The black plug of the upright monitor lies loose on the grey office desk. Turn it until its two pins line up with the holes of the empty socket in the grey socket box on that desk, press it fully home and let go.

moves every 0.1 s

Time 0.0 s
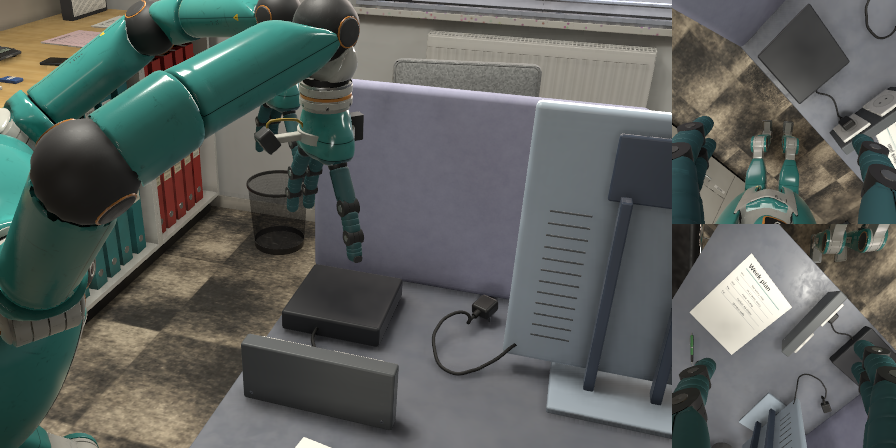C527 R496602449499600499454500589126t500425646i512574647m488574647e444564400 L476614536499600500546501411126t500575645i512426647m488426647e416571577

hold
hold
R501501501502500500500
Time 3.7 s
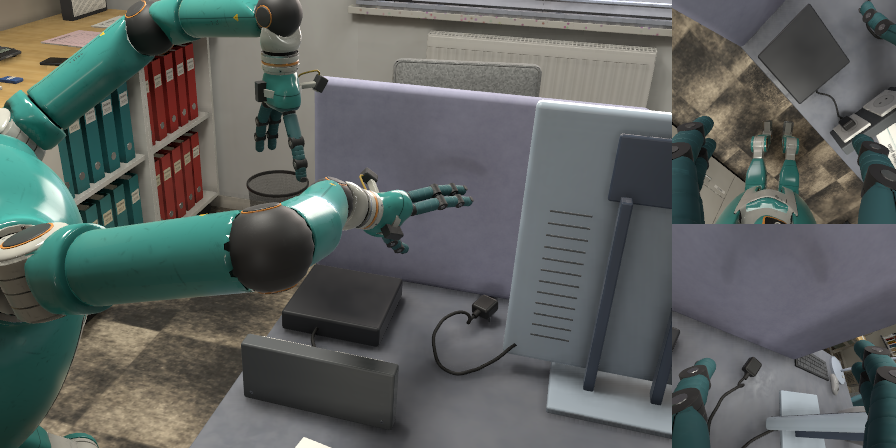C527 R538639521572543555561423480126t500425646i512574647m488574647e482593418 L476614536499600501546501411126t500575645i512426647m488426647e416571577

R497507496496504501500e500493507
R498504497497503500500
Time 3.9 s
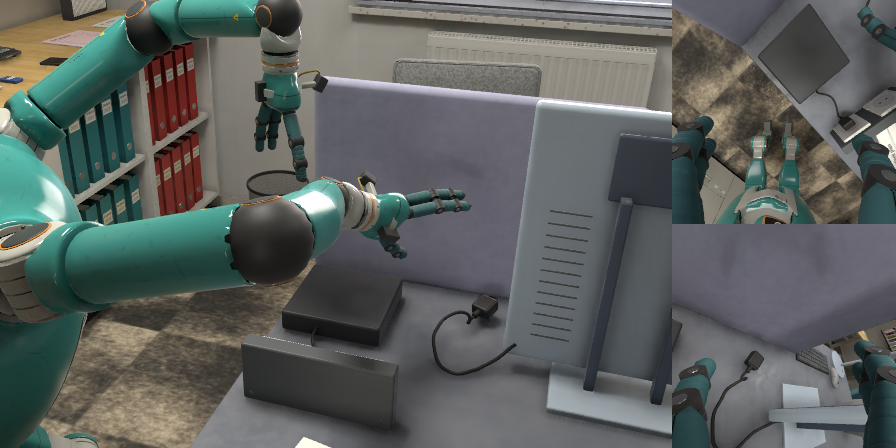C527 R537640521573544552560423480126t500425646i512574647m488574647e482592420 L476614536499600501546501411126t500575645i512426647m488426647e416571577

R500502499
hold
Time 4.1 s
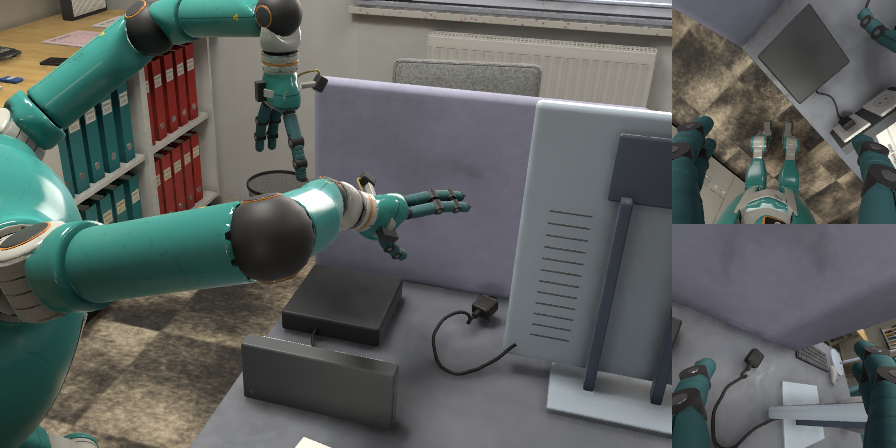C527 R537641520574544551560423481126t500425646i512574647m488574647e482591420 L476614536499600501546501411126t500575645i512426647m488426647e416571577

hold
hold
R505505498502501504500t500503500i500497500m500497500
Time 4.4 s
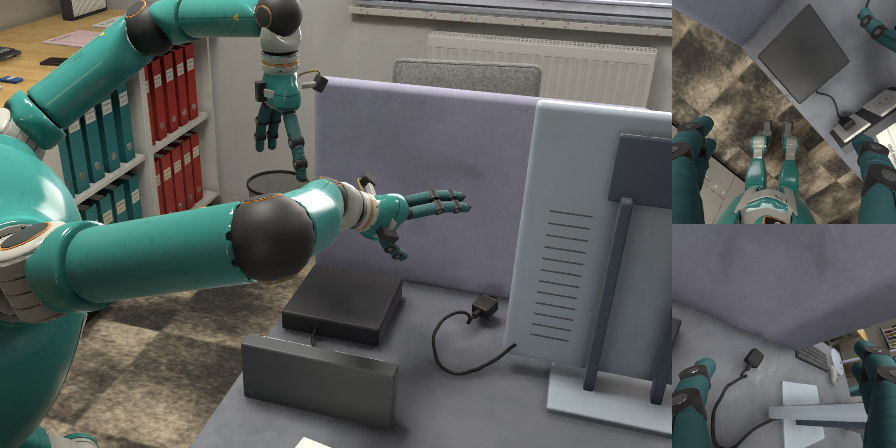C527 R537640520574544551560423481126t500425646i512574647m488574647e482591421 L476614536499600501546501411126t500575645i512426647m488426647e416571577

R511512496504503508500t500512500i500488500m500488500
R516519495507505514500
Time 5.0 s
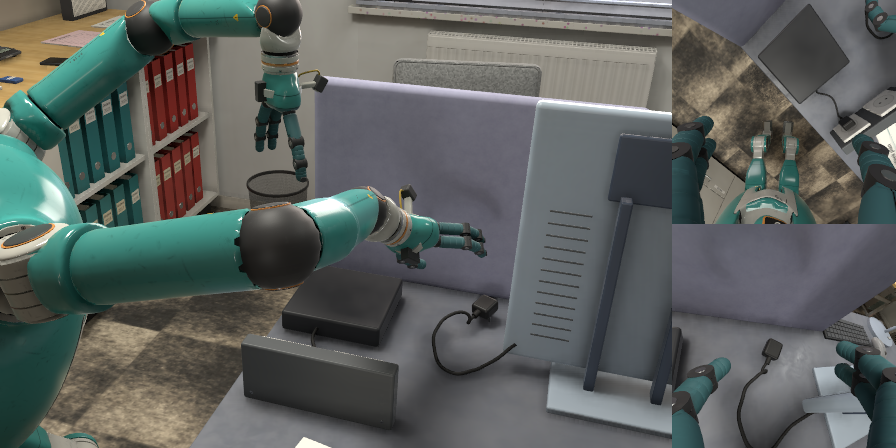C527 R547653518563560549578452459097t500441645i512555646m488555646e484594423 L476614536499600501546501411126t500575645i512426647m488426647e416571577

R514516500509512521500t500506500i500494500m500494500
R513517502508512521500t500507500
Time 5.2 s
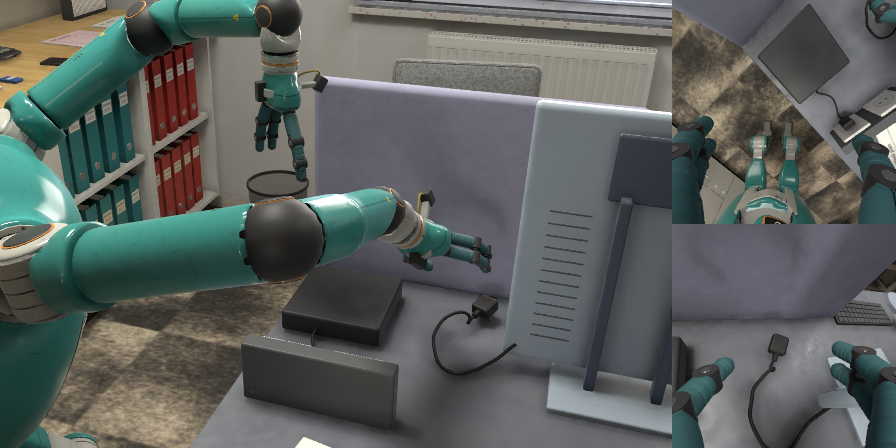C527 R549655518559565548580463452093t500443646i512553647m488553647e484595426 L476614536499600501546501411126t500575645i512426647m488426647e416571577

R514518503507513521500t500500501i500495500m500495500
R514520505506513520500t500512501i500486500m500486500
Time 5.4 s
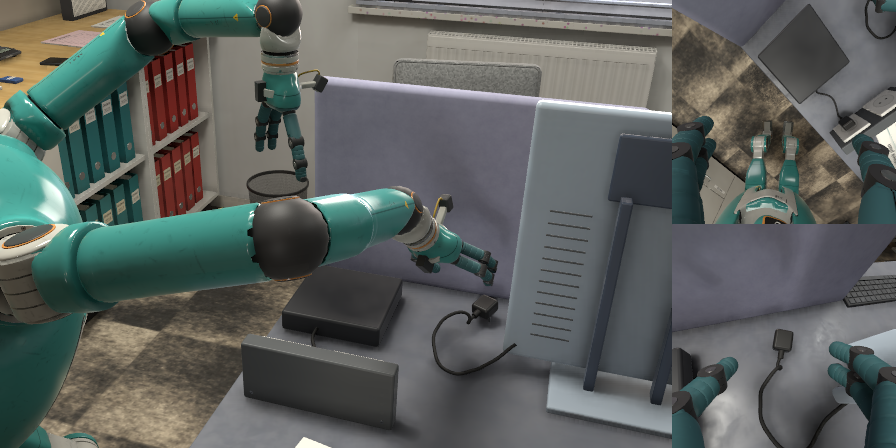C527 R553660519551572547579483441086t500447646i512550646m488550646e486596430 L476614536499600501546501411126t500575645i512426647m488426647e416571577

R514522507505513519500t500502500i500499500m500499500
R512520508504509513500t500504499i500498500m500498500
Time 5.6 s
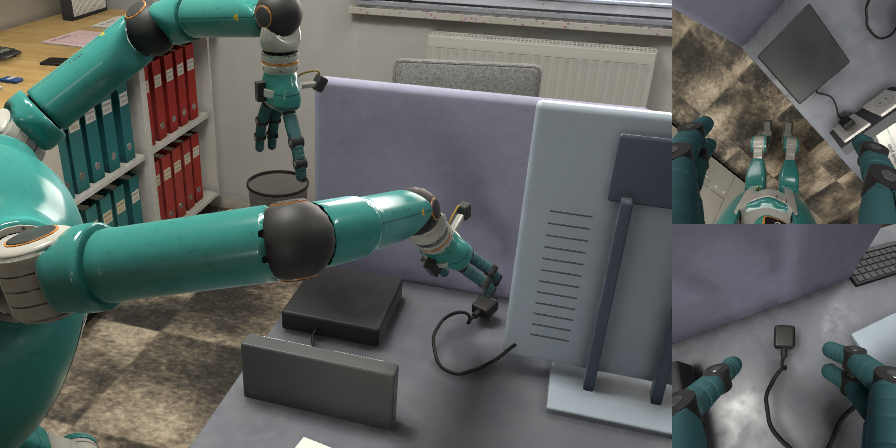C527 R555665520545577545574496433074t500452646i512543647m488543647e488600435 L476614536499600501546501411126t500575645i512426647m488426647e416571577

R509517507502504505500t500498499i500506500m500506500
R505509504
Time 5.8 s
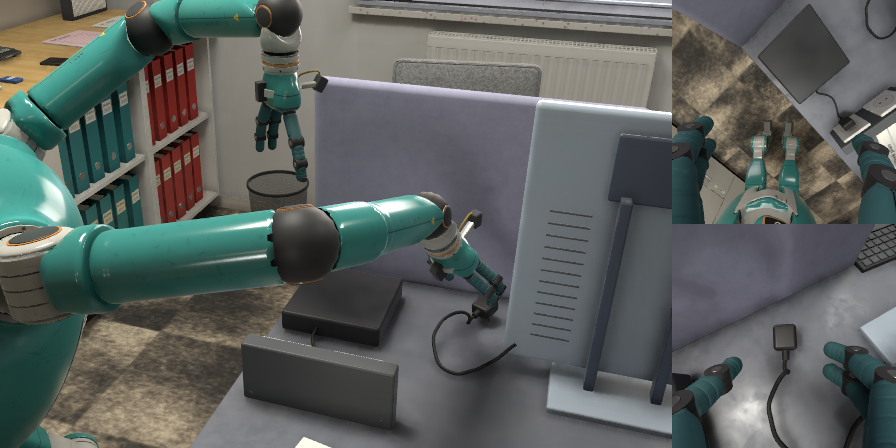C527 R557668521542579545572501430077t500451646i512545647m488545647e489603438 L476614536499600501546501411126t500575645i512426647m488426647e416571577

R502503502500500500500t500499500
hold
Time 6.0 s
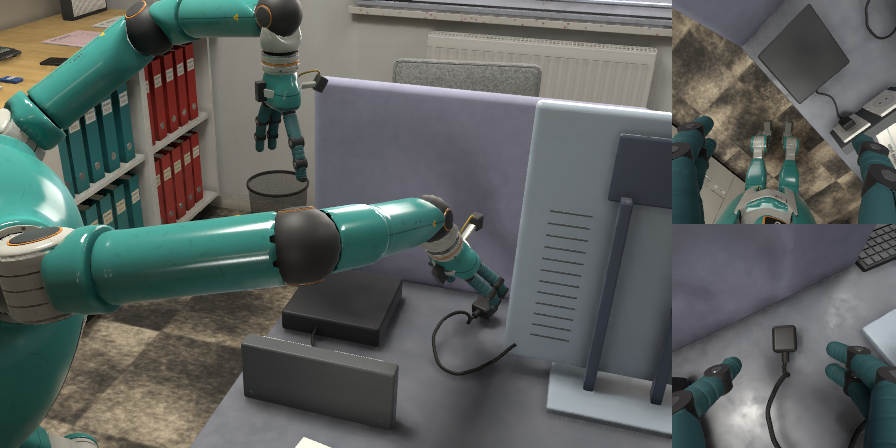C527 R558670522542579545572501430081t500450646i512548647m488548647e489604439 L476614536499600501546501411126t500575645i512426647m488426647e416571577

hold
R502504502t500506500i500496500m500496500
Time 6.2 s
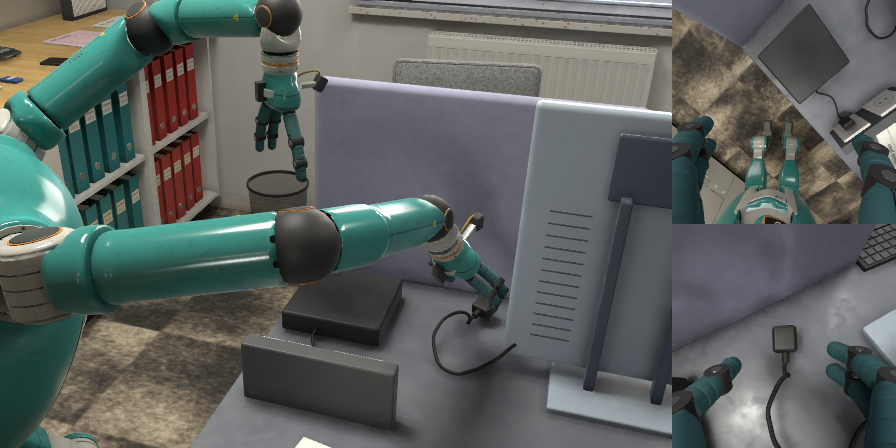C527 R558670522542579545572501430081t500450646i512548647m488548647e489604439 L476614536499600501546501411126t500575645i512426647m488426647e416571577

R504508504i500495500m500495500
R507513507i500495500m500495500
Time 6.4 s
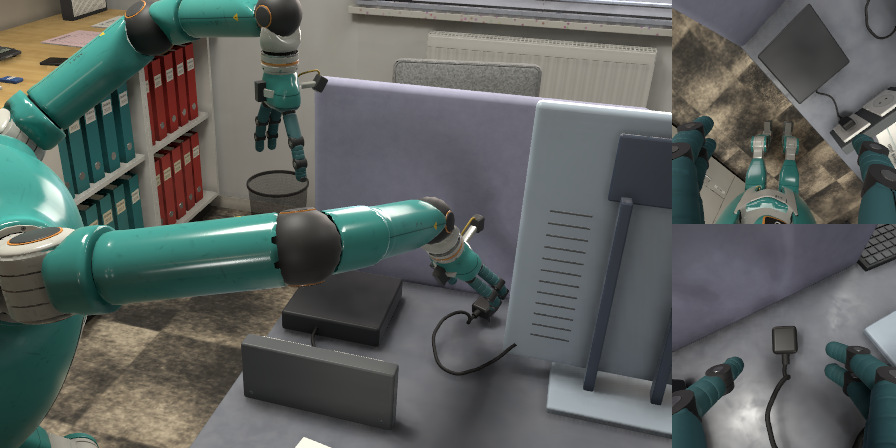C527 R559671523542579545572501430077t500453646i512547647m488547647e489605440 L476614536499600501546501411126t500575645i512426647m488426647e416571577

R509516508i500495500m500495500
R510519509i500495500m500495500e502511519
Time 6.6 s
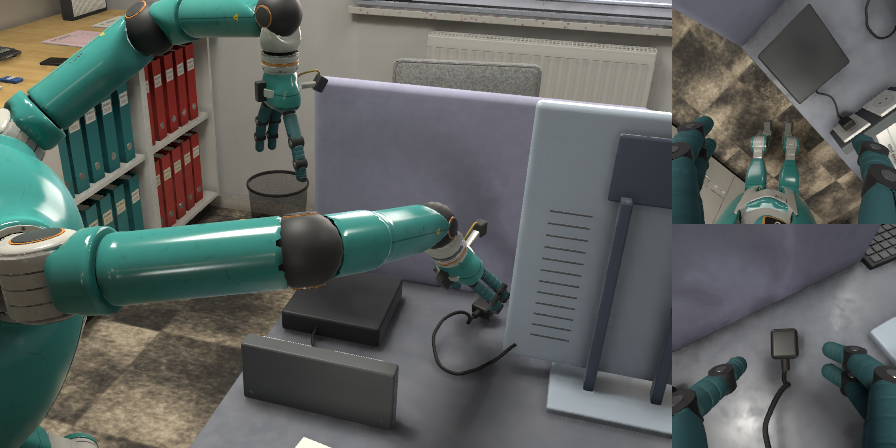C527 R561675525542579545572501430071t500456646i512543647m488543647e490608443 L476614536499600501546501411126t500575645i512426647m488426647e416571577

R510519510t500503500i500495500m500495500e502513521
R509516510t500504500i500495500m500495500e501514518
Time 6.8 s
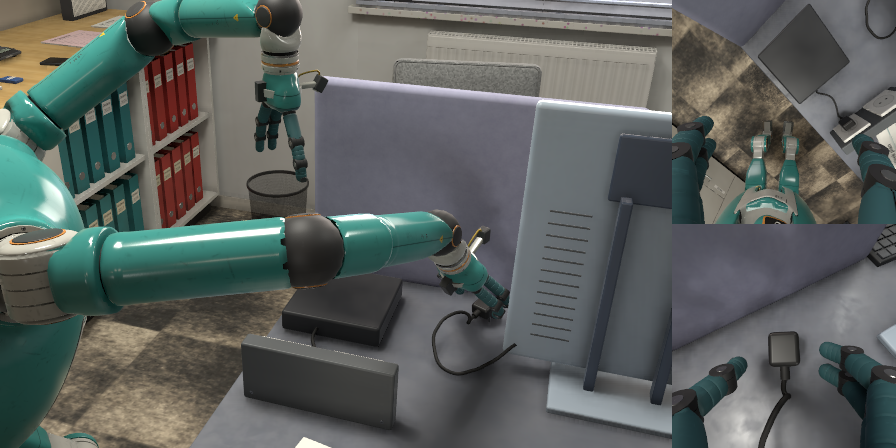C527 R563679527542579545572501430067t500456646i512541647m488541647e490611448 L476614536499600501546501411126t500575645i512426647m488426647e416571577

R507515508t500505500i500495500m500495500e501515515
R506511506t500505500i500495500m500495500e500513511
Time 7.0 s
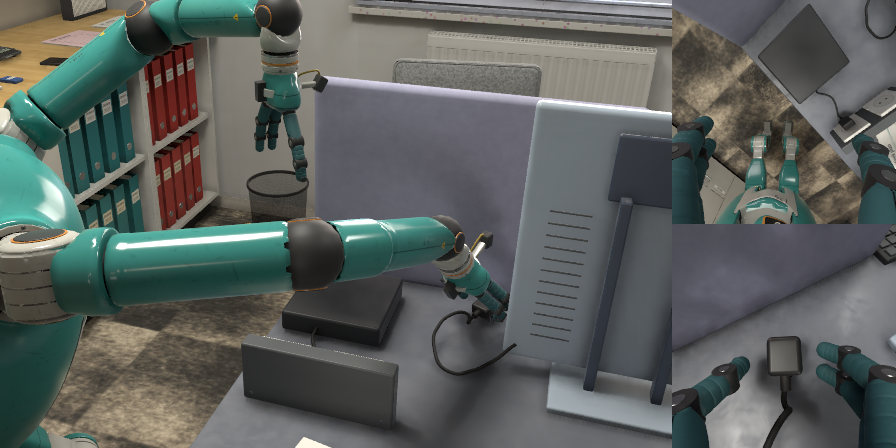C527 R564682529542579545572501430062t500459646i512538647m488538647e490614451 L476614536499600501546501411126t500575645i512426647m488426647e416571577

R504507504t500505500i500495500m500495500
R502503502t500505500i500495500m500495500
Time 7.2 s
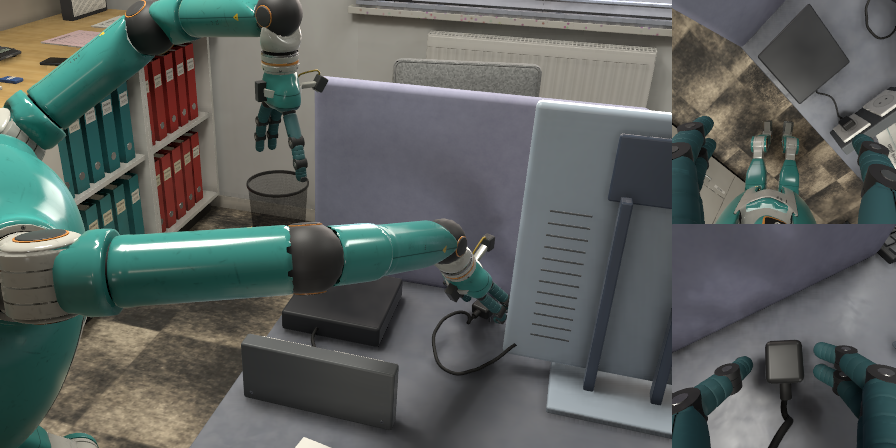C527 R565683529542579545572501430057t500461646i512536647m488536647e490616453 L476614536499600501546501411126t500575645i512426647m488426647e416571577

Rt500505500i500495500m500495500
Rt500505500i500495500m500495500
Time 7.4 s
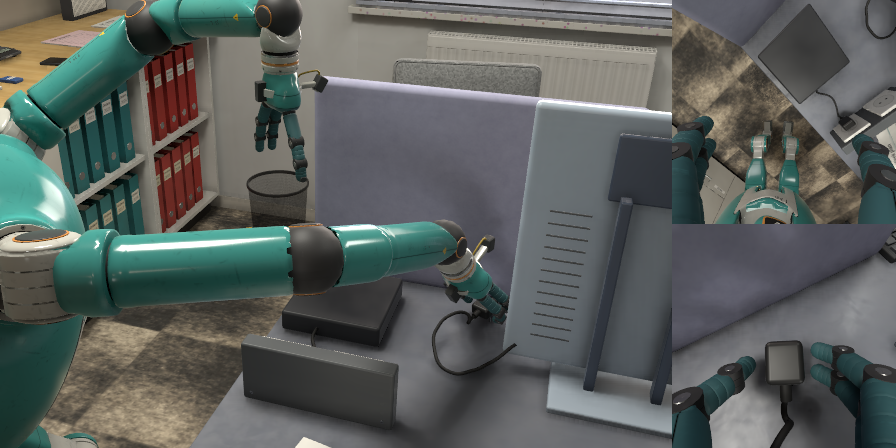C527 R566684530542579545572501430051t500465646i512532647m488532647e490616453 L476614536499600501546501411126t500575645i512426647m488426647e416571577

Rt500505500i500495500m500495500
Rt500505500i500495500m500495500
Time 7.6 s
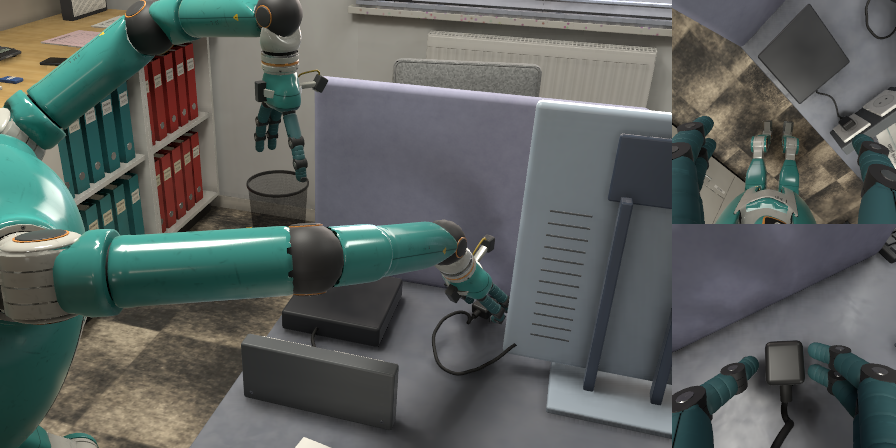C527 R566684530542579545572501430045t500468646i512530647m488530647e490616453 L476614536499600501546501411126t500575645i512426647m488426647e416571577

Rt500505500i500495500m500495500
Rt500505500i500495500m500495500
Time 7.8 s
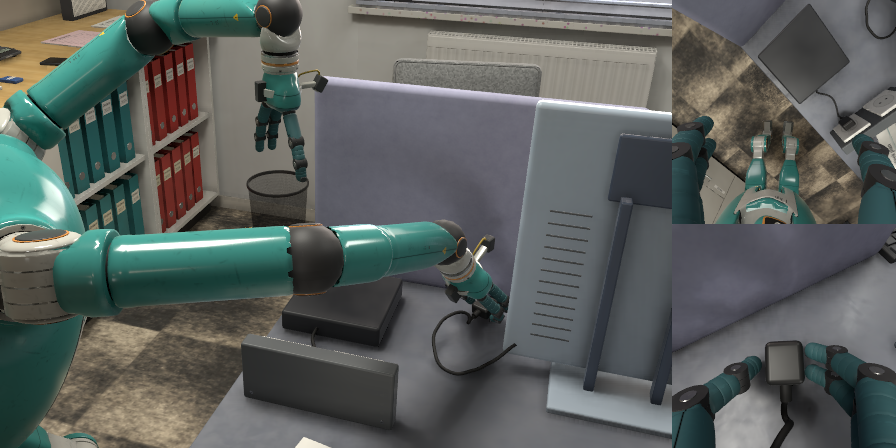C527 R566684530542579545572501430039t500471646i512527647m488527647e490616453 L476614536499600501546501411126t500575645i512426647m488426647e416571577

Rt500505500i500495500m500495500
Rt500505500i500495500m500495500
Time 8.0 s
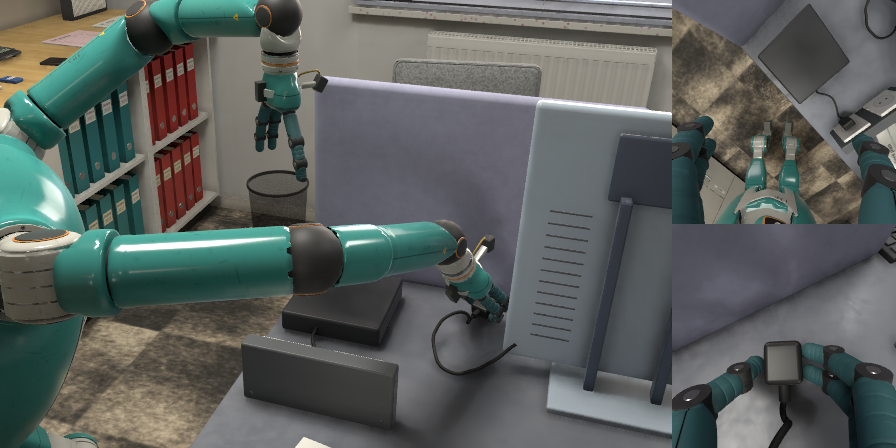C527 R566684530542579545572501430034t500473646i512524647m488524647e490616453 L476614536499600501546501411126t500575645i512426647m488426647e416571577

Rt500501500i500499500m500499500
Rt500513496i500491497m500491497
Rt500526489i500481493m500481493
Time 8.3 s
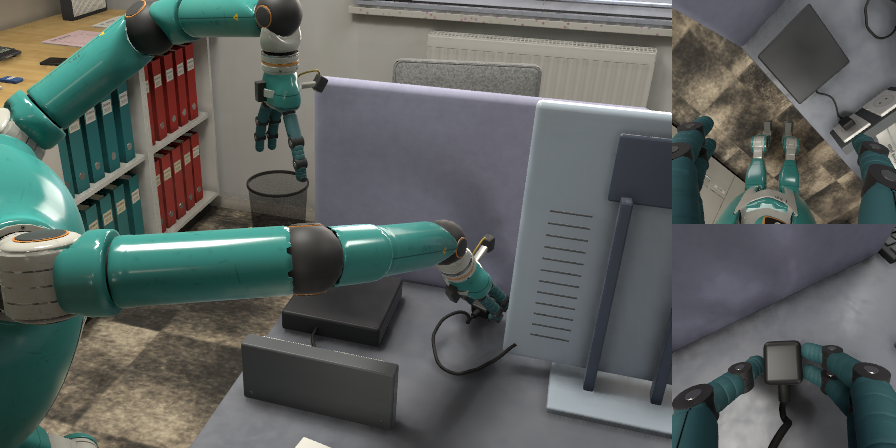C527 R566684530542579545572501430033t500474646i512524647m488524647e490616453 L476614536499600500546501411126t500575645i512426647m488426647e416571577

R500499499t500534483i500474489m500474489
R497492497
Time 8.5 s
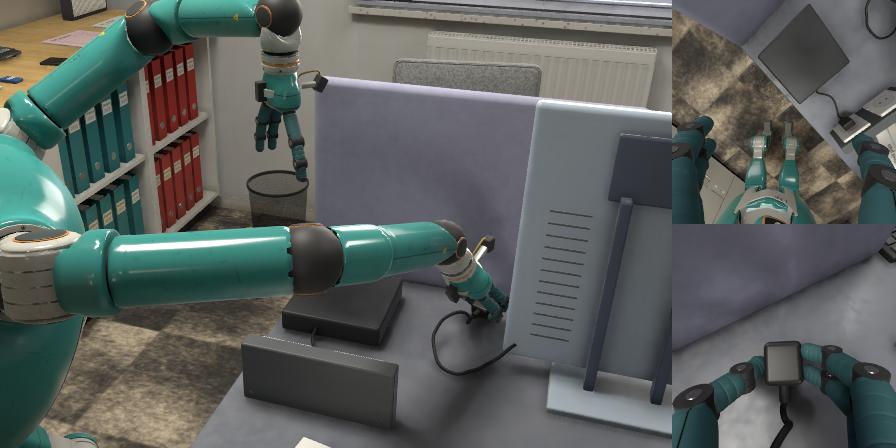C527 R566684530542579545572501430030t500476645i512523646m488523646e490616453 L476614536499600500546501411126t500575645i512426647m488426647e416571577

R493483492i500474489m500473489
R485476484
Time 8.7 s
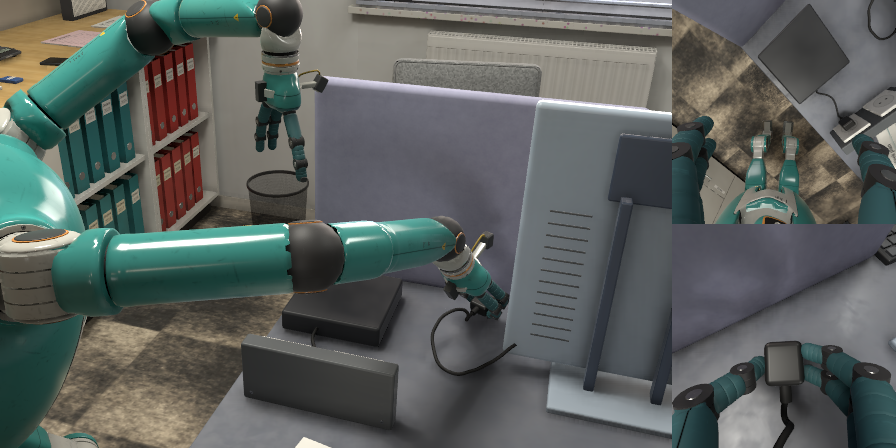C527 R564681528542579545572501430030t500477645i512523646m488523646e490613450 L476614536499600500546501411126t500575645i512426647m488426647e416571577

R477475476t500531485i500473489
R472479470500495499500
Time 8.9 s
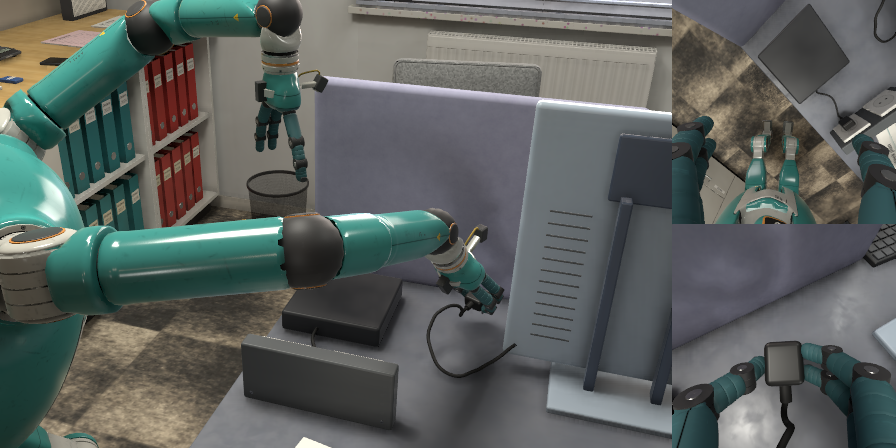C527 R560675523543579545572501430029t500477645i512523646m488523646e490607442 L476614536499600500546501411126t500575645i512426647m488426647e416571577

R470484468500489499500
R471489467501481500500
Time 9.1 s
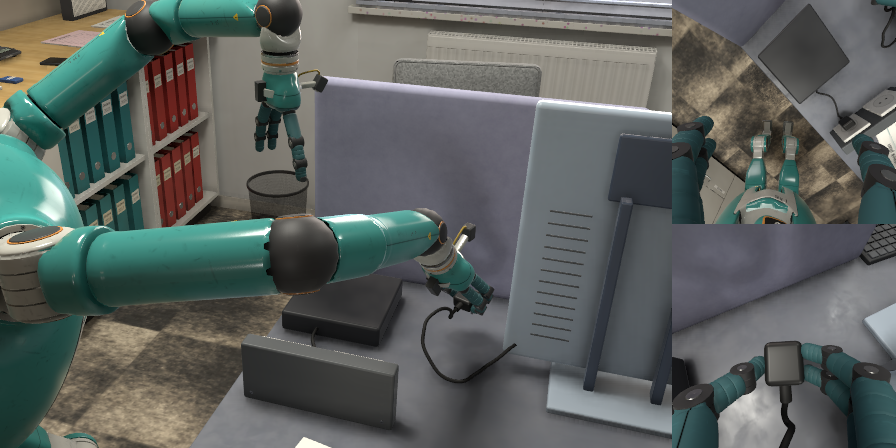C527 R553672516540578548577500436029t500477645i512523646m488523646e488603431 L476614536499600500546501411126t500575645i512426647m488426647e416571577

R472493468501475500500e488503453
R476496471501472500500
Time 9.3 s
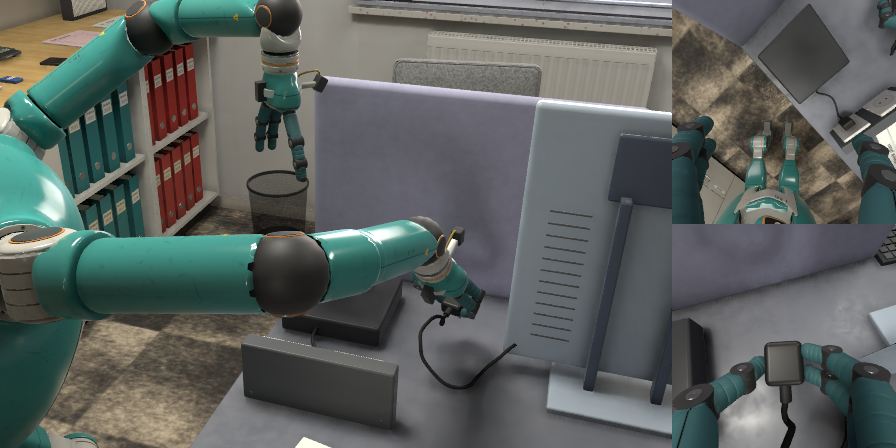C527 R547670510532578555587500450029t500477645i512523646m488523646e485603420 L476614536499600500546501411126t500575645i512426647m488426647e416571577

R479498475501471500500
R482501478501471500500
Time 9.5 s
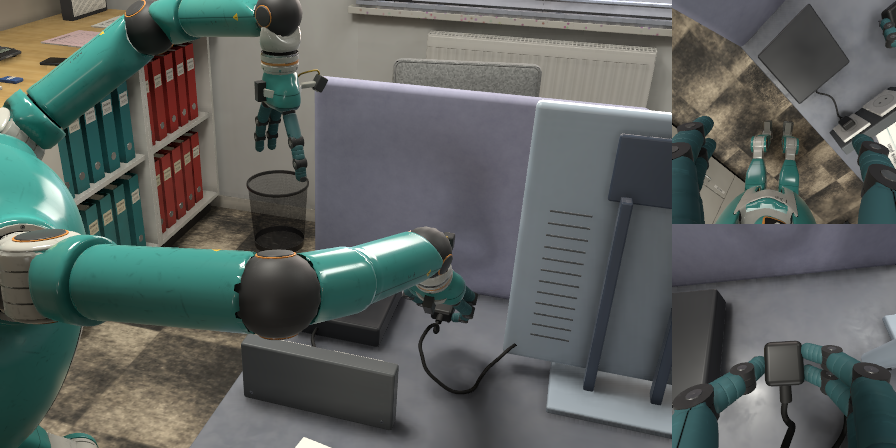C527 R542669504520577560595500469029t500477645i512523646m488523646e483606414 L476614536499600500546501411126t500575645i512426647m488426647e416571577

R484503480501471500500
R486506483501471500500
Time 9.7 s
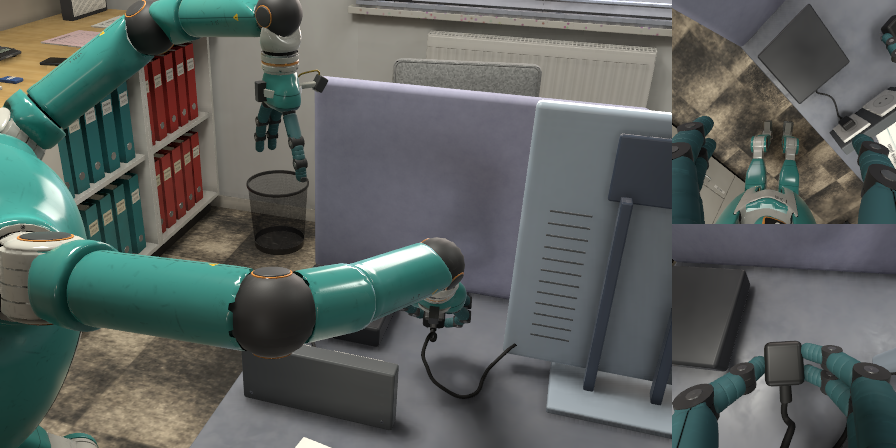C527 R538670500507577564599500490029t500477645i512523646m488523646e482609411 L476614536499600500546501411126t500575645i512426647m488426647e416571577

R488510486501471500500
R490518488501472501500e508518514
